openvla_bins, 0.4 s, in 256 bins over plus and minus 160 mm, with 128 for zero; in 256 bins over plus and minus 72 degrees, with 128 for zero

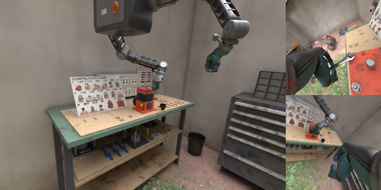R 356 -114 735, -7 97 24, -6 -25 97, 7, tips 17 31 106, 18 62 107, 7 44 74, -10 40 66. L 94 -29 1098, -10 98 19, 35 -15 92, 3, tips 18 -34 106, 20 -57 107, 7 -45 62, -10 -43 55. Base. Camera 425, 6 -97 -24

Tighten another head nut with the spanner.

128 128 128 128 128 128 16 128 128 128 128 128 128 128 128 128 128 128 128 119 131 114 126 155 134 0 128 128 128 128 128 128 128 128 128 128 128 128 128 128 128
